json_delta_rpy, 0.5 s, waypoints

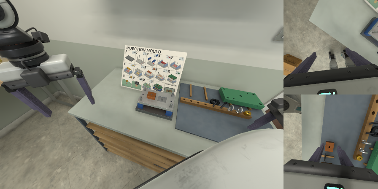R 106 -561 71, 1 0 -100, 74 -67 0, 56. L 436 115 225, 0 0 -100, 0 -100 0, 128. Base. Camera 145 -32 488, 65 -28 -70, -39 -92 0

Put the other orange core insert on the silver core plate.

{"right": {"position": {"x": -11.5, "y": -6.7, "z": -3.5}, "rotation": {"roll": -0.2, "pitch": 0.3, "yaw": 0.0}}, "left": {"position": {"x": -0.3, "y": 0.1, "z": -1.3}, "rotation": {"roll": 0.1, "pitch": 0.0, "yaw": 0.0}}}
